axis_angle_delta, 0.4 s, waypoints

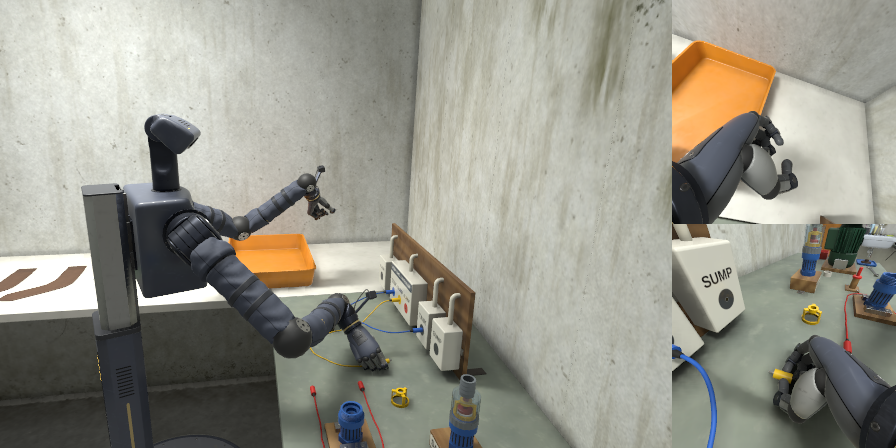R 551 -379 -3, 52 -15 -84, -28 -96 -1, 1, tips 18 35 105, 18 57 107, 6 44 71, -10 40 63, -21 39 57. L 739 274 281, 73 -20 -66, 8 -92 37, 13, tips 18 -27 107, 17 -67 108, 6 -44 74, -10 -40 66, -21 -39 60. Base. Camera -169 -1295 748, 49 83 -27, 86 -51 2

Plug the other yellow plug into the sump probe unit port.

right position: 0.0 0.0 0.4; gripper: 0.0; thumb: 0.2 1.7 -1.0; index: 0.4 -1.7 -1.1; middle: 0.0 0.0 -0.5; ring: 0.0 0.0 -0.4; little: 0.0 0.0 -0.3
left gripper: 1.3; thumb: 0.0 0.0 -0.1; index: 0.0 0.0 0.0; middle: 0.0 0.0 0.0; ring: 0.0 0.0 0.0; little: 0.0 0.0 0.0
base: 0.0 0.0 0.0
